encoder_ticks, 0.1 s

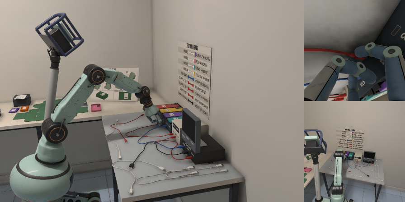R joints -19 23 88 -25 38 46, 605 151 8, 39 -7 -92, 90 -17 40, 19, tips 0 27 100, 12 3 134, -12 3 134. Torso joints 74. Base. Camera 170 -1496 710, 22 93 -30, 97 -24 -2
1831,2309,3048,1761,2481,2568,19,0,27,100,12,3,134,-12,3,134,74,0,0,2048

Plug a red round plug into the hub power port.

1830,2295,3034,1775,2507,2551,4,0,28,100,2,1,129,-2,0,128,74,0,0,2048
